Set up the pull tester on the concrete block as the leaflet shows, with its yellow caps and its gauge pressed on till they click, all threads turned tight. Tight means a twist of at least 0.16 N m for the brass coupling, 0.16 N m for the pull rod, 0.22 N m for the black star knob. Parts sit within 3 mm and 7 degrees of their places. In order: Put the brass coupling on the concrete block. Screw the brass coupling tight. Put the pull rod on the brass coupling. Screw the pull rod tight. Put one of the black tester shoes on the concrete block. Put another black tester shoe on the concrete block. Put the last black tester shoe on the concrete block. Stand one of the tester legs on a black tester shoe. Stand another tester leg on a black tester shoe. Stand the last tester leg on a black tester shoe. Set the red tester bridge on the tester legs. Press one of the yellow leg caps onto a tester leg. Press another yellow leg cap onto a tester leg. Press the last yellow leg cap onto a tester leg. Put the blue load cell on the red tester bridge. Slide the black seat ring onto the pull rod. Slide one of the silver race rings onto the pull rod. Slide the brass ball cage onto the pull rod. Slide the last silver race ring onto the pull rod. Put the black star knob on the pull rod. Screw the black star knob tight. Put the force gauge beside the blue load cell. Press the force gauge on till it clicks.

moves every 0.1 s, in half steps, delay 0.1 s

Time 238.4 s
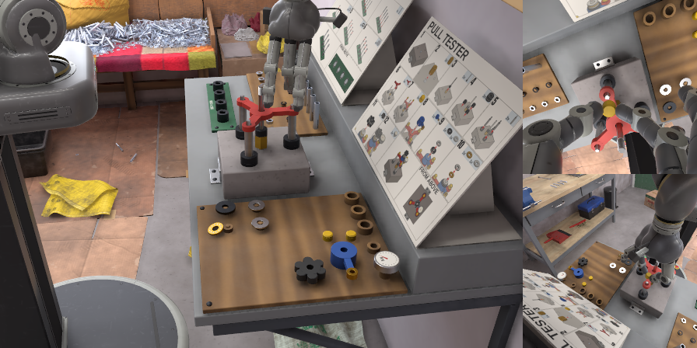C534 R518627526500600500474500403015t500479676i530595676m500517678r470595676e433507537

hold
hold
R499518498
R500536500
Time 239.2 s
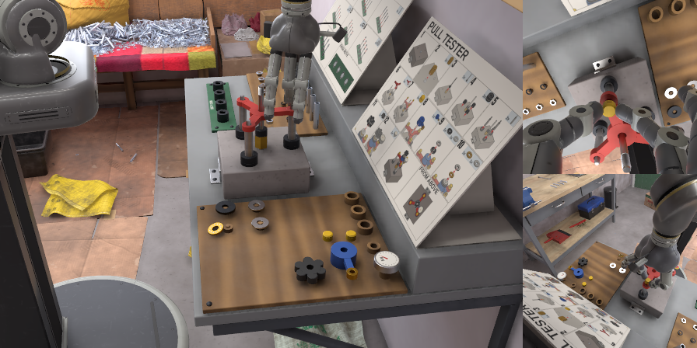C534 R518634527499600499475499403015t500479676i530595676m500517678r470594676e437510539

R498512496
hold
hold
Rt500508498i500502499m500488496r500503499
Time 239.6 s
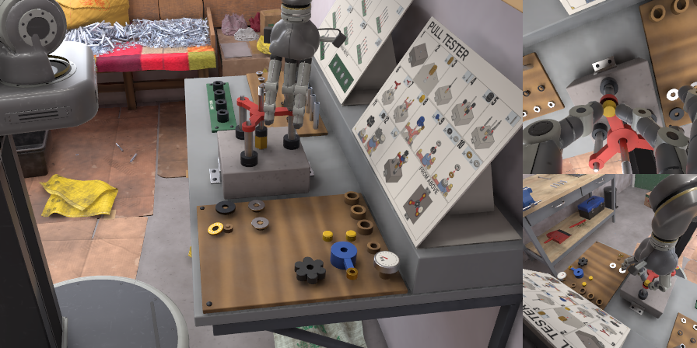C534 R518637527500600499475499403015t500479675i530595676m500517678r470594676e438510540

R498502496t500515494i500506497m500477490r500506498
R498508496t500523490i500505498m500466482r500505498
R498516496t500524489i500501500m500465481r500501500
R499520498i500497501r500497501
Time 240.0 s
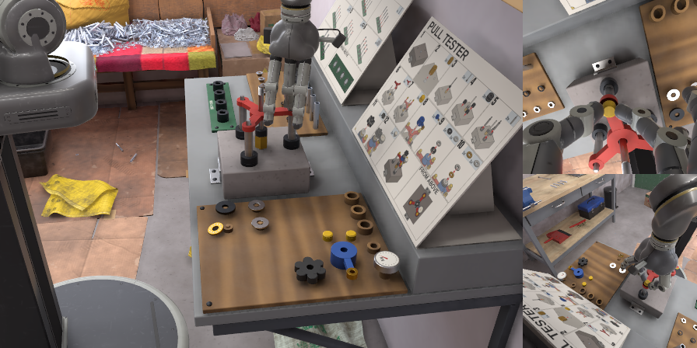C534 R518637527500600499475499403012t500481675i530600674m500516677r470599674e439511540

R499524498500500500500i500496502r500496502
hold
R496522497
hold
hold
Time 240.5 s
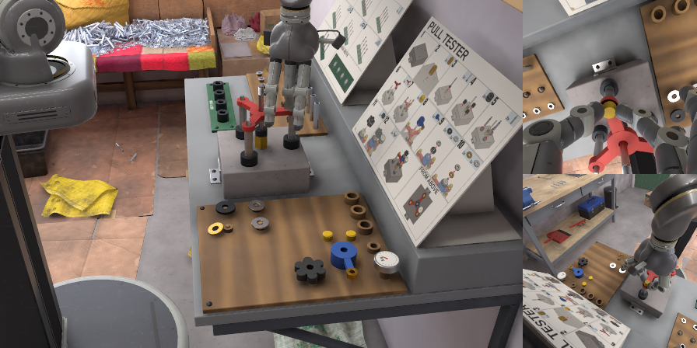C534 R518638527501600499475500403012t500481675i530596676m500516677r470596676e439511540

R496514497t500518493i500498501m500472487r500498500
R496506497t500514495m500477491
R496500497t500512496m500480493
R498496496t500510497m500483494
R498496496t500509497m500485494r500501500
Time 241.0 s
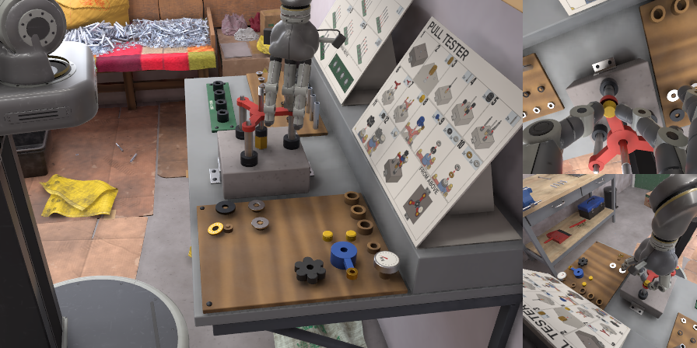C534 R518637527500600499475499403013t500480675i530594677m500517677r470593676e438511540

Rt500509497m500486495
Rt500508497m500487495
Rm500488495
R499498498t500507498m500489496
R499494498
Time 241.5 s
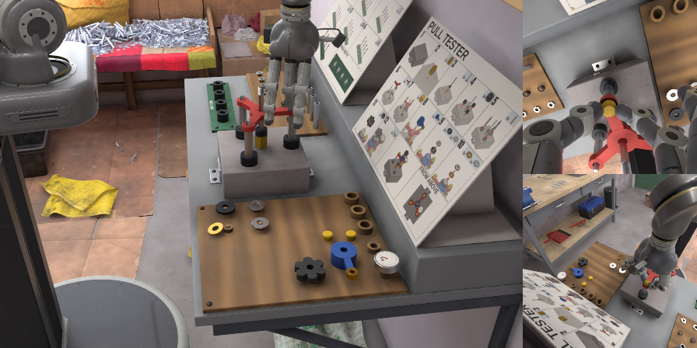C534 R518637527500600499475499403014t500480676i530594677m500517678r470595676e438510540

R499492498
hold
hold
hold
R498506496500498500500t500503499m500495498
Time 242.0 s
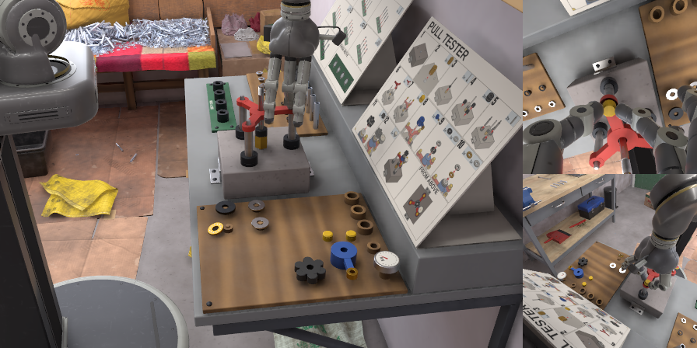C534 R518636527500600499475499403014t500480676i530594677m500517678r470595676e438510539

R498514496t500499500m500499500
Rt500498500m500502500
R497502499t500497500m500503500
R498486496500502500500t500496500m500504500
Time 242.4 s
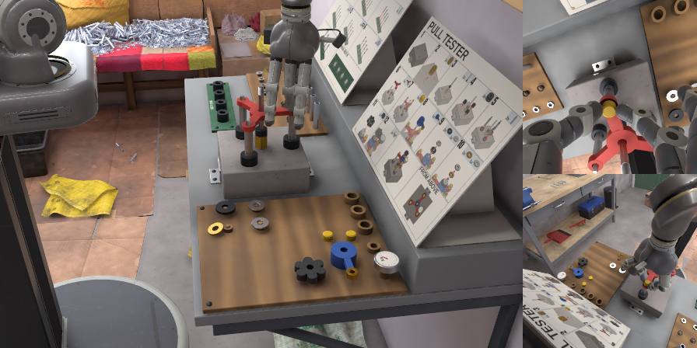C534 R518637527500600499476499403017t500478676i530594677m500518678r470595676e438510540

R503472492500504500500t500494500i500509496m500507500r500509496
R521478470502510499500t500496500i500517491m500505500r500519490
R538500446500520500500i500519489r500520489
R550526429500526500500i500516490r500516489
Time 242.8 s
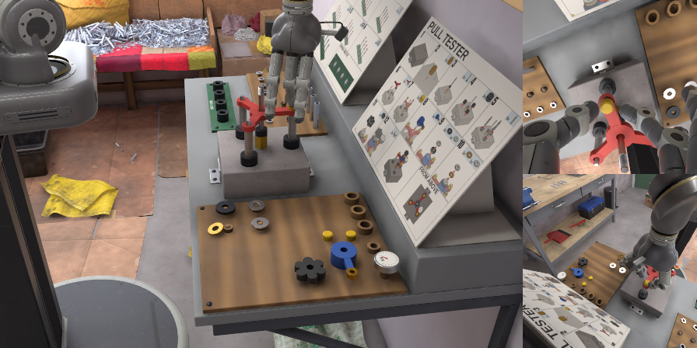C534 R520633524500600499472499404027t500473676i530602673m500524678r470603673e438510538

R552542428502528499500i500513490r500512491
R548548425502528499500i500511491r500509493
R544552421500528500500r500507494
R533552417499530498500i500505496
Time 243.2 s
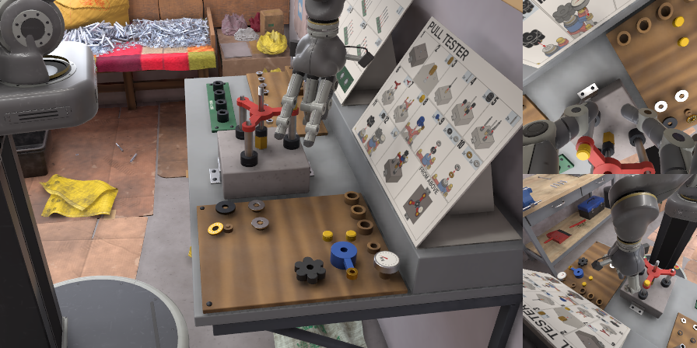C534 R531640509499600500453499412029t500473676i530620661m500525678r470622660e452519536

R522552413501530497500r500503497
R512550410501530497500i500501499
R502550408499530498500
R492550410498528496500
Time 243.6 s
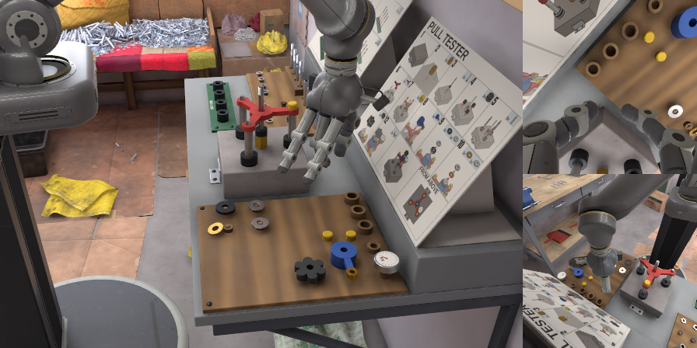C534 R537652490499600500433499425029t500473676i530625657m500525678r470622659e465530529

R484548412501528497500i500503497
R481546411501528497500
R483544419499524498500
R486538444499516498500
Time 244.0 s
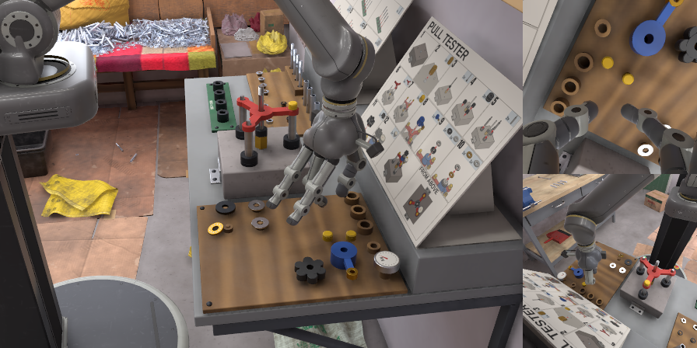C534 R535662470500600500419500442029t500473676i530622659m500525678r470622659e472537520

R492530470499510498500
R498516487
R500506496
hold
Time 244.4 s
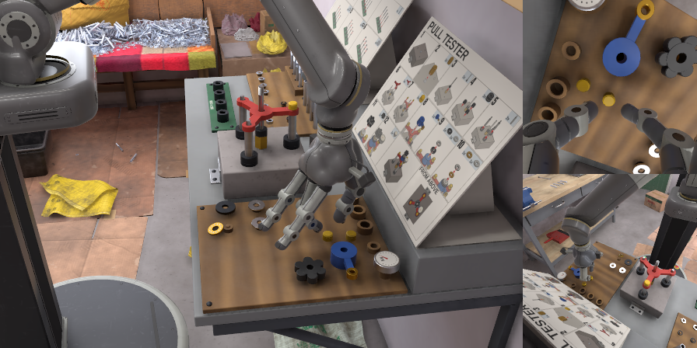C534 R533668462500600500414500449029t500473676i530623659m500525678r470622659e475542516

hold
R497518499
R497534499
R496536497
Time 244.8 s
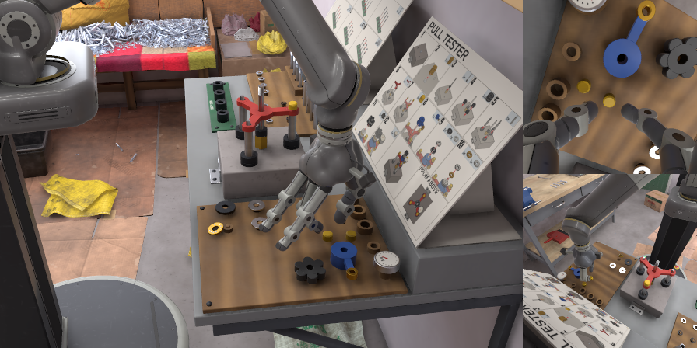C534 R533670462501600500414500449029t500473676i530623659m500525678r470622659e475542516

R498530496t500505500i500502498m500495500r500503497
R498518496t500506500
R499506498m500494500
Rt500506500m500494500r500503497
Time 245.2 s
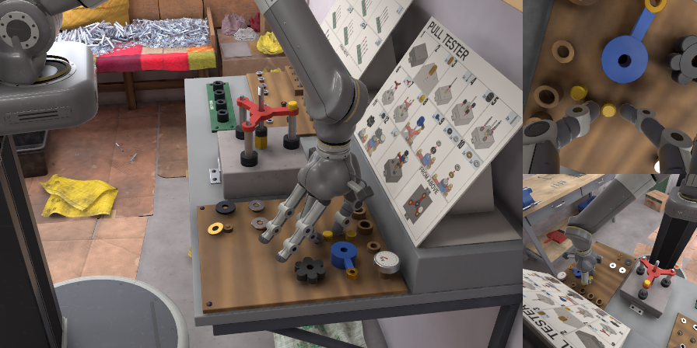C534 R533676462501600500414500449023t500475676i530622660m500522678r470622660e477546515

Rt500506500m500494500
Rt500503500m500499500
Rt500503499i500502498m500495498r500503497
Rt500506497i500499501m500490496r500499501
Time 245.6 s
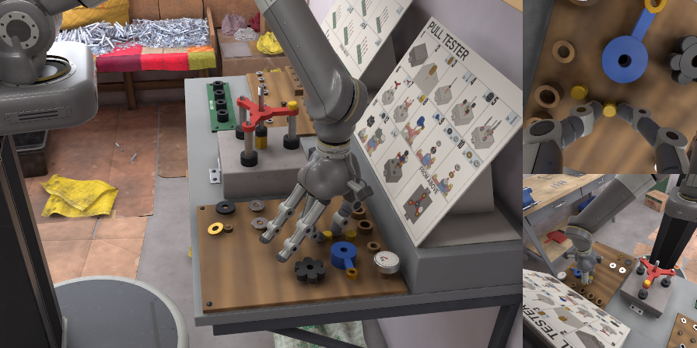C534 R533676462501600500414501449016t500479677i530622660m500518679r470621660e477546515

Ri500494505r500494504
Rt500507497i500492506m500489496r500492506
Ri500491507r500492506
R497500499500498500500i500493505r500492505
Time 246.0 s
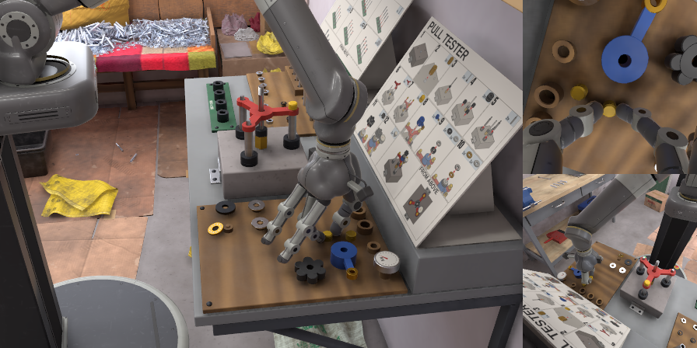C534 R533676462501600500414501449015t500479676i530615665m500518678r470614665e477546515

R493486503500492500500i500493505r500492505
R486466513500482500500i500496503r500492505
R471448532500458500500i500497502r500492505
R454438551500436500500i500499500r500492504
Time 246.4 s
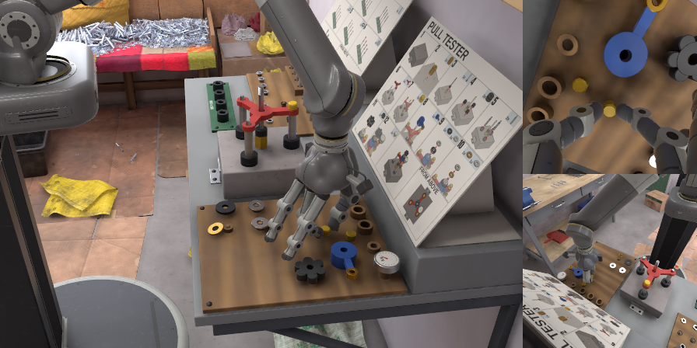C534 R532672464501600500418501443015t500479676i530608670m500518678r470606671e475542516

R446432562501426502500
R444432563499424503500
R446432562499424503500r500496502
R446432562501424502500
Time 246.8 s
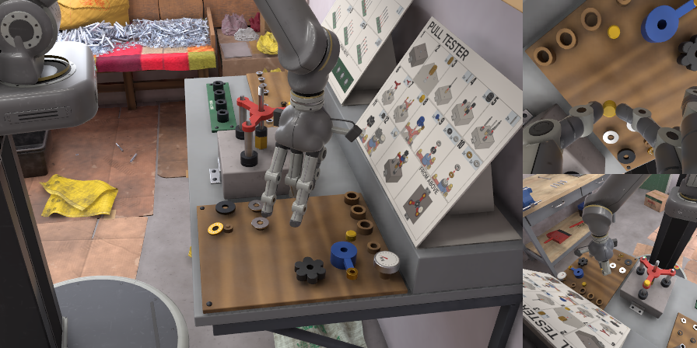C534 R521657477501600499459500409015t500479676i530602674m500518678r470598675e460522519

R445432560501424502500
R446432562502424504500
R444432563502424504500
R443432561499424503500
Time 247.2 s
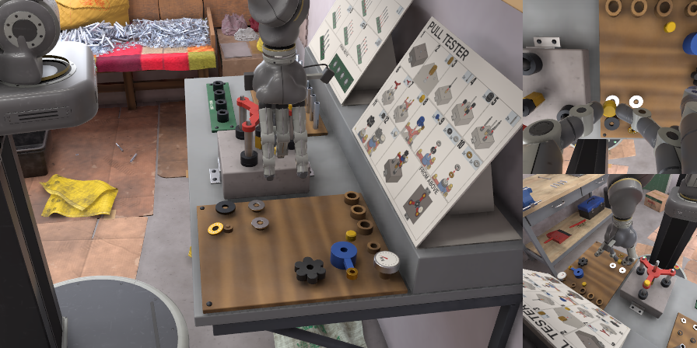C534 R509641492502600500517500402015t500479676i530602674m500518678r470595676e440506519

R446434562499424503500
R451442555502430504500
R466474539502450504500
R479506521501472502500
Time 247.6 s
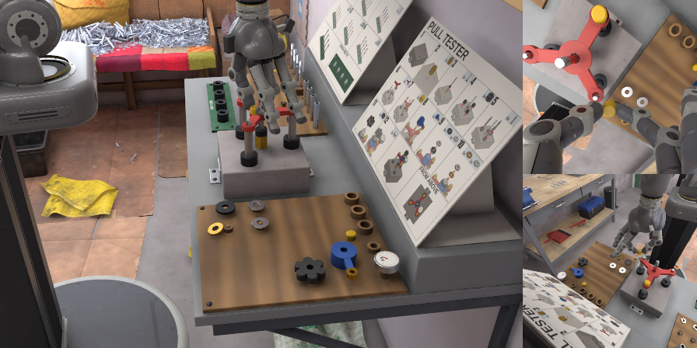C534 R496626507501600500572499430015t500479676i530601674m500518678r470595677e417495515

R491514509501488502500
hold
hold
hold
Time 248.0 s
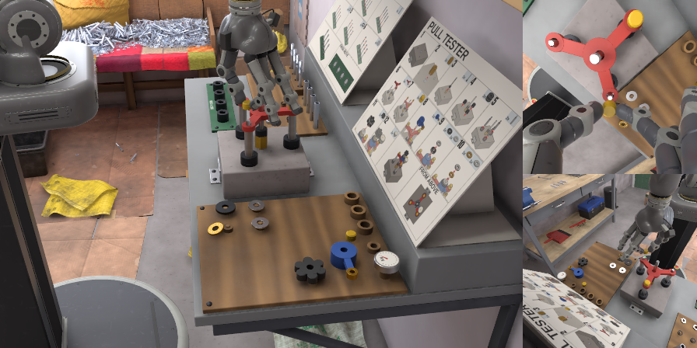C534 R494628509501600500577500437015t500479676i530601674m500518678r470595677e417495515

R500520496502500504500
R503536496503500505500
R503534496
R498526496
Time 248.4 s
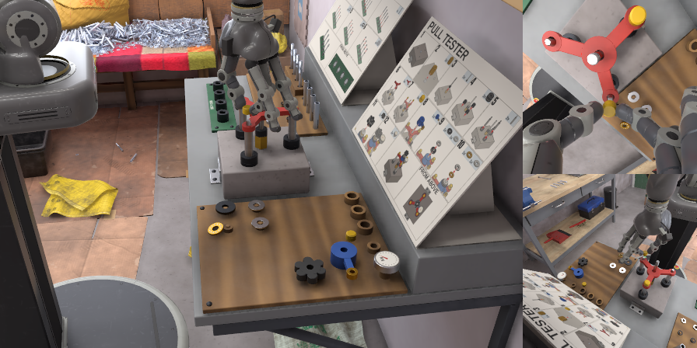C534 R495632509498600501577503437015t500479676i530601674m500518678r470595677e423498517

R496522497
R498520496
hold
hold
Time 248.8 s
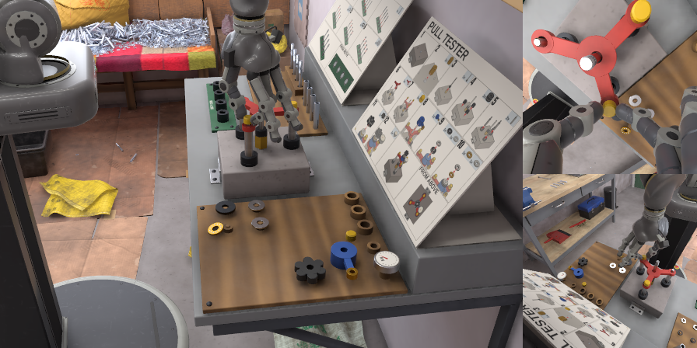C534 R494636509498600501577503437015t500479676i530601674m500518678r470595677e426498518

hold
hold
Rt500509497i500508495m500486495r500502499
R499504498t500516494i500510494m500476489r500506497
